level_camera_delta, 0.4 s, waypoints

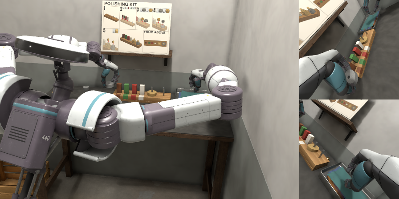R 291 659 1597, -7 92 37, -27 -38 88, 25, tips 21 35 153, 30 80 155, 5 81 154. L -232 649 1618, -12 98 13, -71 0 -70, 50, tips 22 -22 153, 30 -92 155, 6 -92 154. Base. Camera 1582, 1 43 91, 100 -3 0

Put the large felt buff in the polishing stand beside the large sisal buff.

R499500500500499500501t500500500i500501500m501501500 L570499485500489500486t499495499i500503499m500502500 B500500500
